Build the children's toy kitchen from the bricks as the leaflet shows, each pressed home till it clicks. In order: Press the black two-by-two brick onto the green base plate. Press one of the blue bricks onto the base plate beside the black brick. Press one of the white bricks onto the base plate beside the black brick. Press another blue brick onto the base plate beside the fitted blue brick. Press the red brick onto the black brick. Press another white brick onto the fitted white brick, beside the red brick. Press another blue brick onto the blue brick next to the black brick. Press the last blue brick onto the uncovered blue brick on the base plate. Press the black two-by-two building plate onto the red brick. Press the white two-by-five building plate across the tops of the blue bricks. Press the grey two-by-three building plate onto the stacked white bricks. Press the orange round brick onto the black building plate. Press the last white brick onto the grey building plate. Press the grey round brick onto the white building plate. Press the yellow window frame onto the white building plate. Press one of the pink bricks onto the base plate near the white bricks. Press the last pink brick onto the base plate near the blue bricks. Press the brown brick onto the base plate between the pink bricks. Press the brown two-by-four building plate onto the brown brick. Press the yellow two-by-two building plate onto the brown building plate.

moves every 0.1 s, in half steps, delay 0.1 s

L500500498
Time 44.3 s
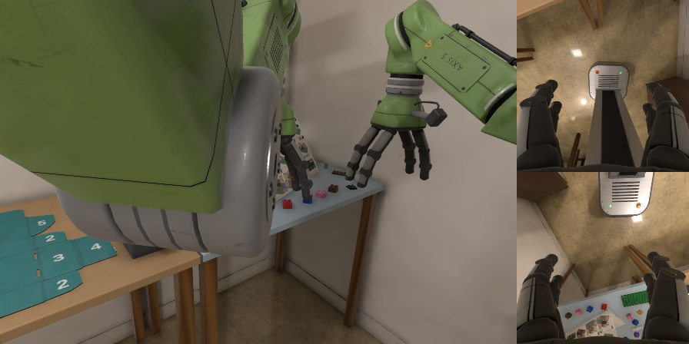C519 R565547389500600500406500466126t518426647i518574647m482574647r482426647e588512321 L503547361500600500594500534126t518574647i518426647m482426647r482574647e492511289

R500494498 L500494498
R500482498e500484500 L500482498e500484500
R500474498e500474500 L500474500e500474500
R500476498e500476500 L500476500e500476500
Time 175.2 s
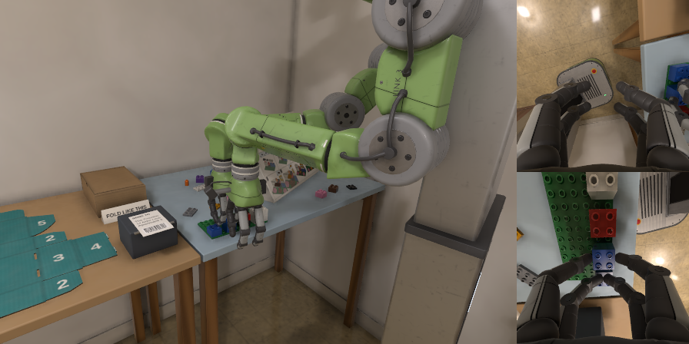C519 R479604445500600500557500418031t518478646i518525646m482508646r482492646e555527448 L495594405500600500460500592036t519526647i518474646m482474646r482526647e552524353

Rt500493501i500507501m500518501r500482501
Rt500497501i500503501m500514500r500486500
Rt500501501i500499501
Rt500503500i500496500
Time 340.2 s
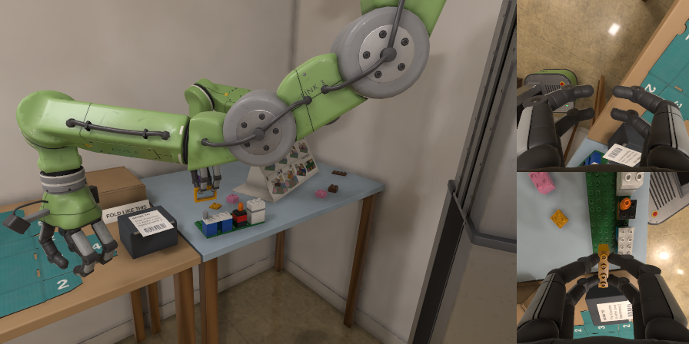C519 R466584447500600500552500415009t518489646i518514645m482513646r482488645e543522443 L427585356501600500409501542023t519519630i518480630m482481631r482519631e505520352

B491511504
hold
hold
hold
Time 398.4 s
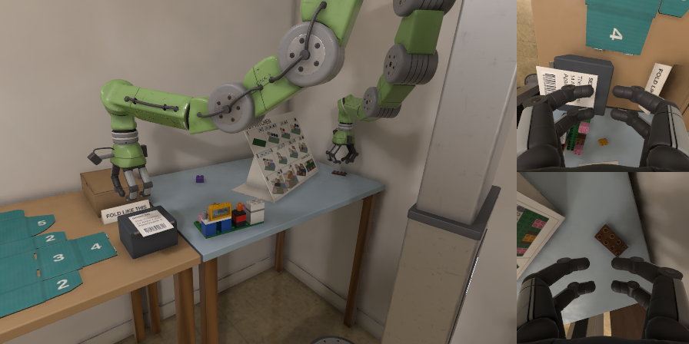C519 R596601572500600499596500527024t519478629i518518629m482518629r482482629e599525497 L421585434501600499428501570023t519519630i518480630m482481631r482519631e492520405

R514508512
R510506510r500497501
R509506508i500501500
R507504504
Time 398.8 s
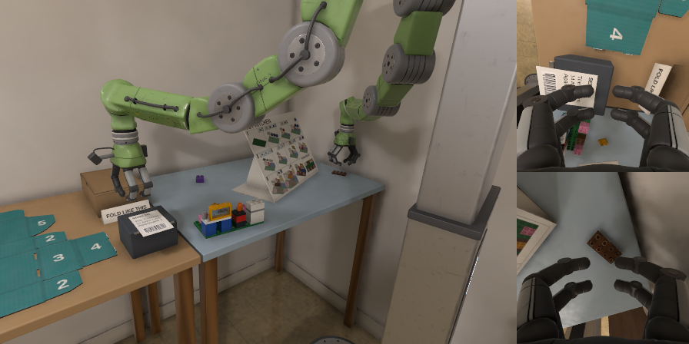C519 R598603575500600500596500527031t519476631i518523631m482523631r482477631e600524499 L421585434501600499428501570023t519519630i518480630m482481631r482519631e492520405

R505502503500498500500
hold
hold
R501500498
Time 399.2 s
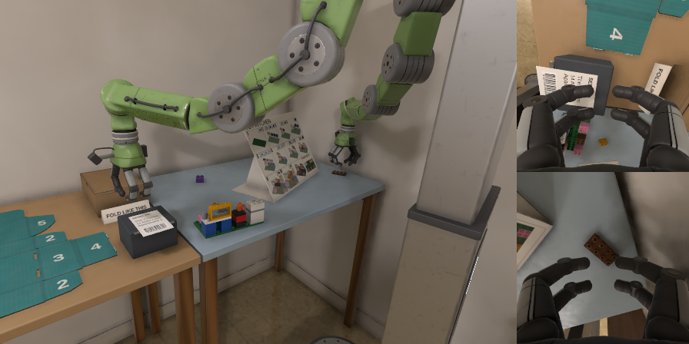C519 R599604576500600500596500528031t519476631i518524631m482524631r482476631e600524500 L421585434501600499428501570023t519519630i518480630m482481631r482519631e492520405

hold
hold
hold
hold
R499498497
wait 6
R501504498
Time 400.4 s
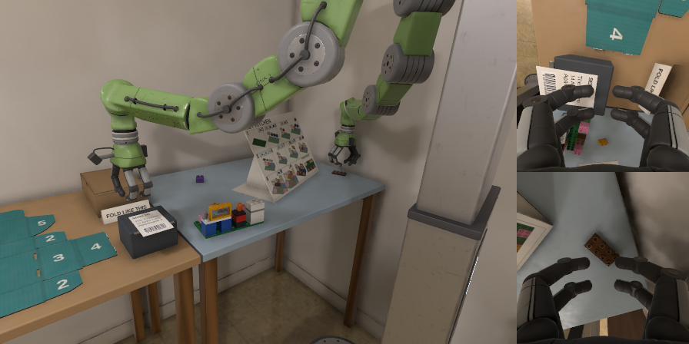C519 R599604576500600500596500528031t519476631i518524631m482524631r482476631e600524500 L421585434501600499428501570023t519519630i518480630m482481631r482519631e492520405

R499510497
R500522496
R502532497
R501534498501500498500
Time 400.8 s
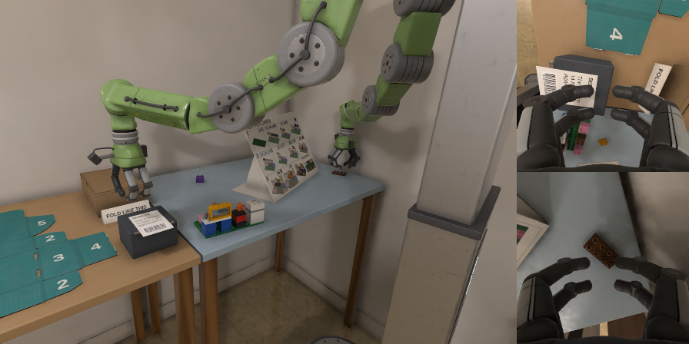C519 R598607575500600500596500528031t519476631i518524631m482524631r482476631e600524501 L421585434501600499428501570023t519519630i518480630m482481631r482519631e492520405

R501532498
R501522498
R502514497
R501506498
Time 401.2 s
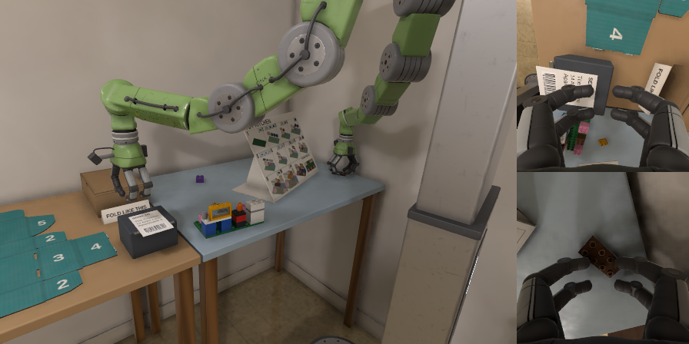C519 R599614576501600500596499528031t519476631i518524631m482524631r482476631e600524503 L421585434501600499428501570023t519519630i518480630m482481631r482519631e492520405

hold
R499500497
Rt500504500i500497500m500497500r500503500
Rt500506500i500495500m500495500r500505500
Ri500495500m500495500r500505500
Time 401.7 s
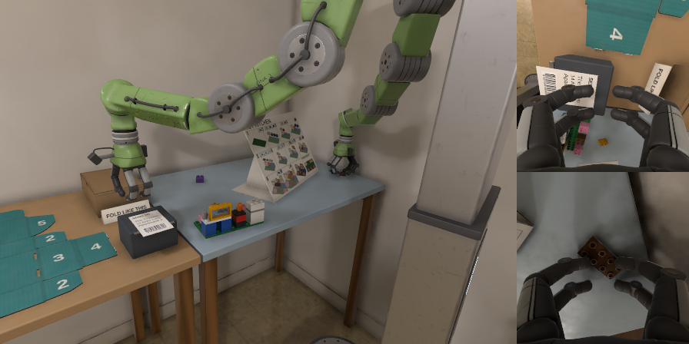C519 R598614575501600500596500528027t519479631i518522631m482522631r482478631e600524503 L421585434501600499428501570023t519519630i518480630m482481631r482519631e492520405

Rt500499500i500499500m500495500r500505500
Rt500500499i500496498m500498499r500502499
Rt500502498i500494497m500497498r500503498
hold
Rt500505498i500493497m500496498r500504498
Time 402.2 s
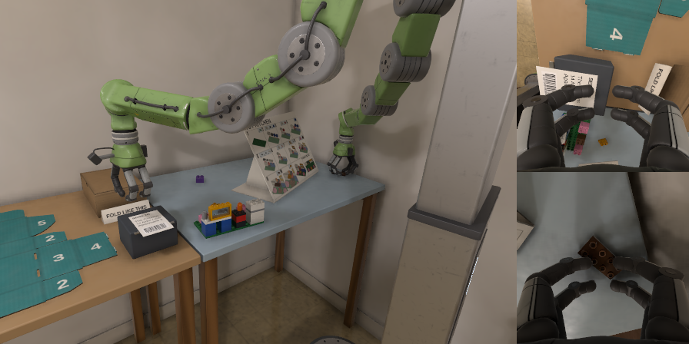C519 R599614575500600500596500528026t519479631i518521631m482516629r482483629e600524503 L421585434501600499428501570023t519519630i518480630m482481631r482519631e492520405

R501498498i500492497m500496499r500504499
R501494498t500506498i500491497m500496499r500504499
R501488498t500507497i500489496m500496498r500504498
R501476498
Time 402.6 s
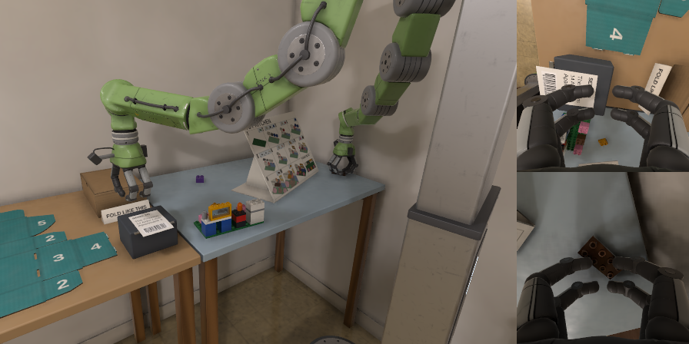C519 R599613575500600500596500528025t519479631i518521631m482512628r482488628e600525503 L421585434501600499428501570023t519519630i518480630m482481631r482519631e492520405

R501468498
R501466498
R501468498
R501476498m500500501r500500501
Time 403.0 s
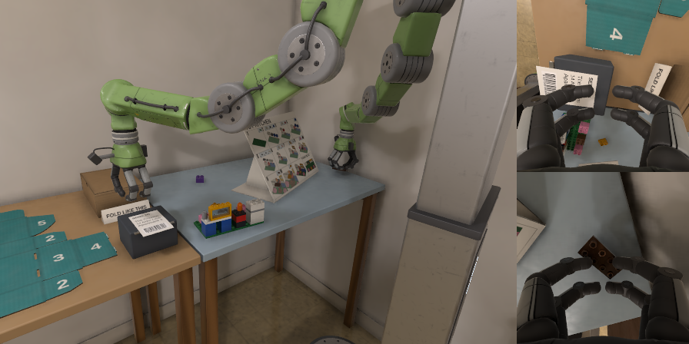C519 R599608575500600500596499528025t519479631i518521631m482511627r482489627e600525501 L421585434501600499428501570023t519519630i518480630m482481631r482519631e492520405

R500484500i500490496
R500492500
Rt500506497i500491496m500501501r500499501
Rt500505498i500492497m500502501r500498501
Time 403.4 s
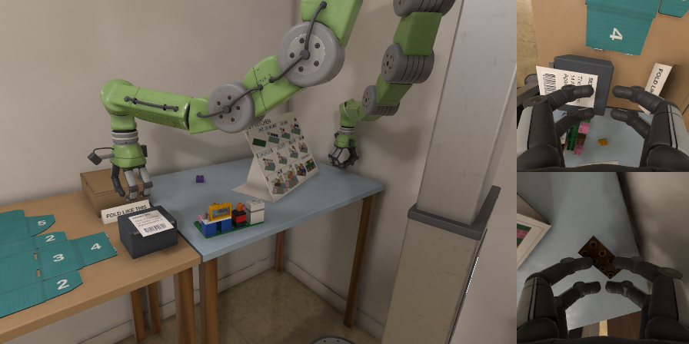C519 R598605576501600500596499528025t519480631i518521631m482511628r482489628e600524500 L421585434501600499428501570023t519519630i518480630m482481631r482519631e492520405

Ri500493497m500503501r500497501
Rt499504498m500503501r500497501
R498498496500502500500i500494498
R492496493500506500500
R483496486500512500500i500493497r500501500
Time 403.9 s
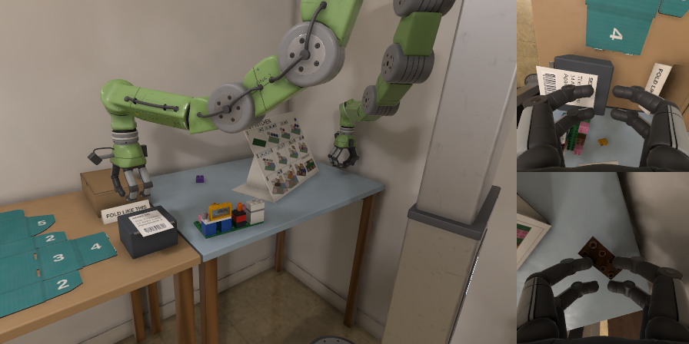C519 R598605575501600500596499526025t518480631i518521632m482514629r482486629e600524500 L421585434501600499428501570023t519519630i518480630m482481631r482519631e492520405

R474496481500518500500t501505498i500492497m500499500
R465492476500526500500i500491496m500498499r500502499
R459492470500532500500
R458492465500534500500
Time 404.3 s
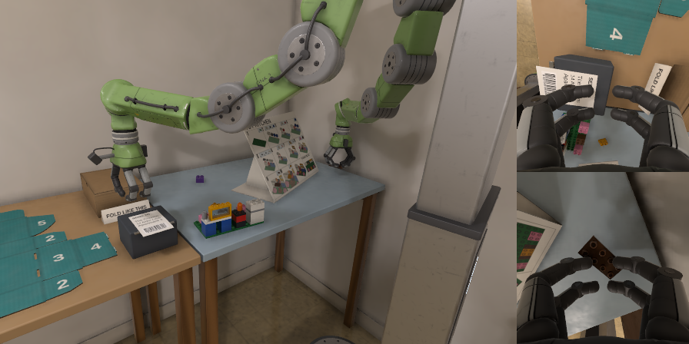C519 R591604570501600500600499508025t519479631i518521632m482513628r482487628e597526495 L421585434501600499428501570023t519519630i518480630m482481631r482519631e492520405

R458492460500536500500
R457492457502536501500
R457492457499536502500
R459492458499538502500i500492496
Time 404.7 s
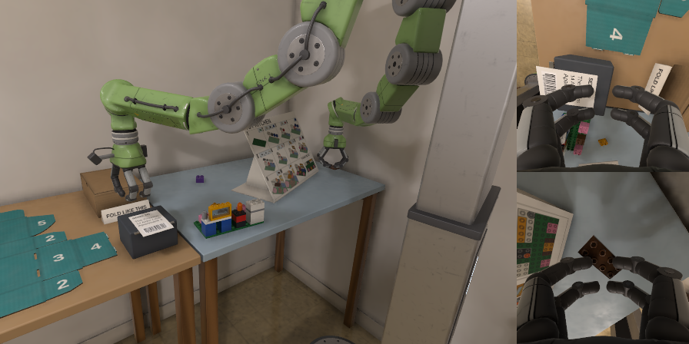C519 R581602561501600500598499481025t519479632i518521632m482512628r482488628e596529486 L421585434501600499428501570023t519519630i518480630m482481631r482519631e492520405

R461492459500538500500m500501500r500499500
R460494457500536500500m500501501r500499501
R458492456499536502500
R460492457499536502500
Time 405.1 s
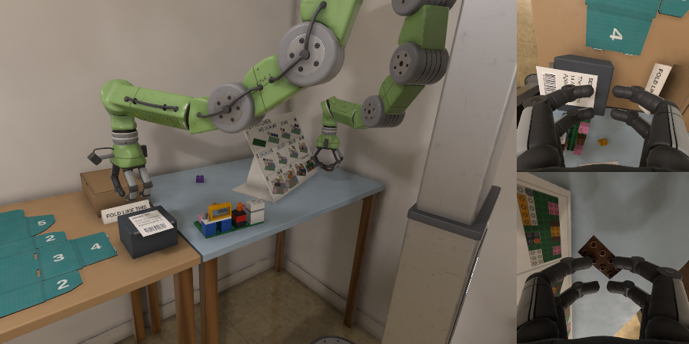C519 R573601553501600500591499458025t519479632i518521632m482513628r482487628e595530481 L421585434501600499428501570023t519519630i518480630m482481631r482519631e492520405

R460492457499536502500
R460494457500538500500
R459492458500538500500
R459492458499536502500
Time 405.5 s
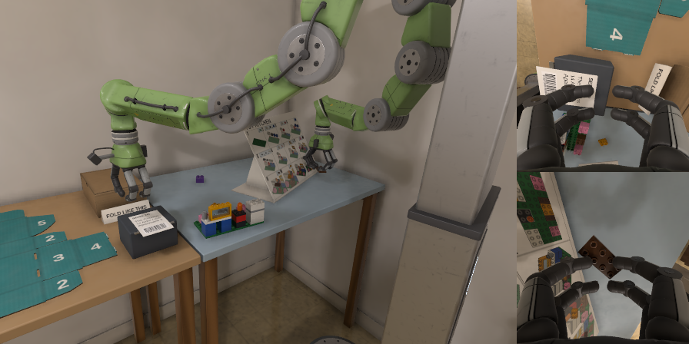C519 R563599543501600500573500432025t519479632i518521632m482513629r482487629e595532473 L421585434501600499428501570023t519519630i518480630m482481631r482519631e492520405

R461492459499536502500
R463494456499536502500
R460492457500538500500
R463492456500538500500t499504498i500493497
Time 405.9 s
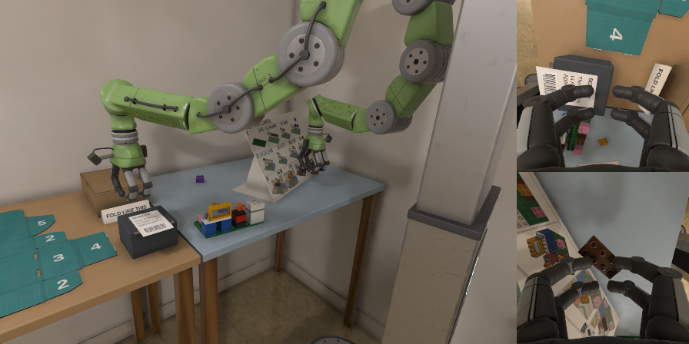C519 R554598534501600500551500414025t519479632i518521632m482513629r482487629e596532469 L420585434501600499428501570023t519519630i518480630m482481631r482519631e492520405

R465494452499536502500
R469494450499536502500
R474492453499534502500
R486494472499522502500
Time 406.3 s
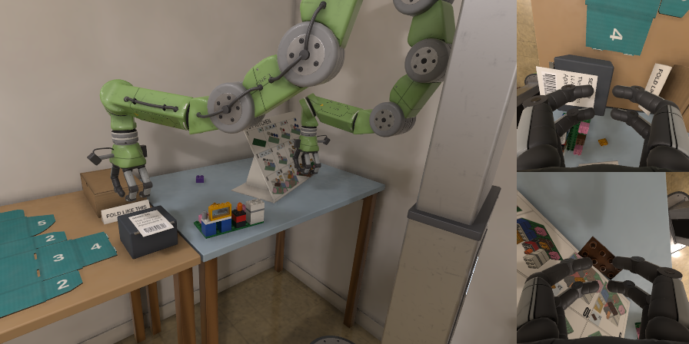C519 R547596524500600501527501404025t518479632i518521632m482513629r482487629e597533465 L420585434501600499428501570023t519519630i518480630m482481631r482519631e492520405

R497498489
hold
R502500501
hold
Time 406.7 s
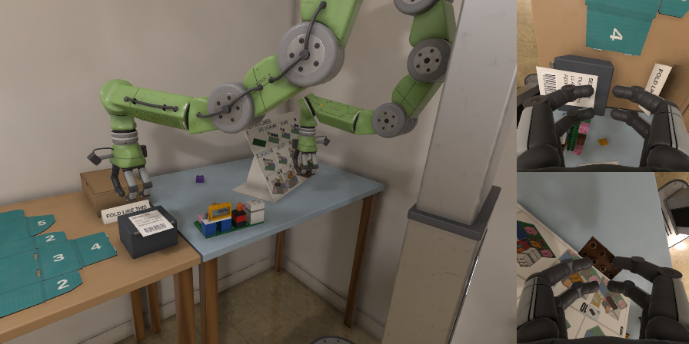C519 R546596522500600500523500403025t518479632i518521632m482513629r482487629e598533464 L420585434501600499428501570023t519519630i518480630m482481631r482519631e491520405

hold
hold
R503500502
hold
hold
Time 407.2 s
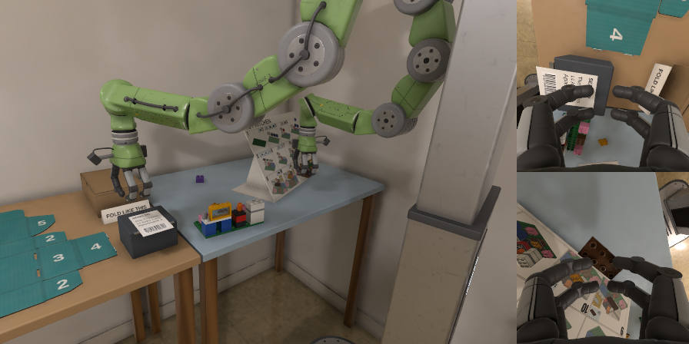C519 R547596523500600500524500403025t518479632i518521632m482513629r482487629e598533464 L420585434501600499428501570023t519519630i518480630m482481631r482519631e492520405

R501498498
hold
R496498486500508500500
R487496465500524500500
R480492450500534500500
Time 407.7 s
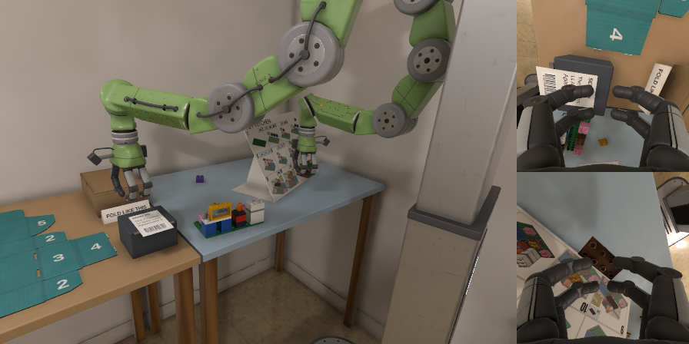C519 R545596519500600500516500401025t518479632i518521632m482513629r482487629e598533463 L420585434501600499428501570023t519519630i518480630m482481631r482519631e492520405

R479492444500536500500
R479492444500536500500
R477492443498538499500
R468490436497532501500
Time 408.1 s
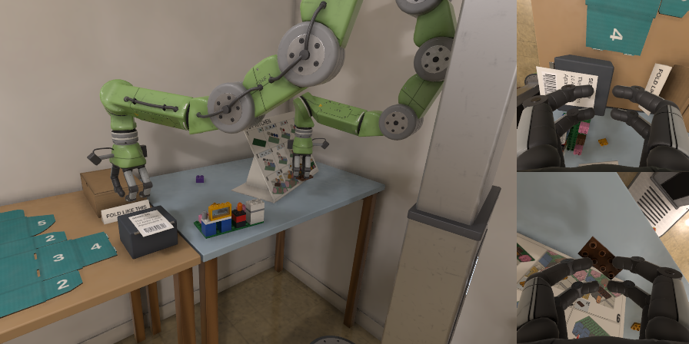C519 R541594509500600501492501400025t518479632i518521632m482513629r482487629e601533461 L420585434501600499428501570023t519519630i518480630m482481631r482519631e492520405

R457490422499520502500
R445488414499510502500
R438486414
R430486421
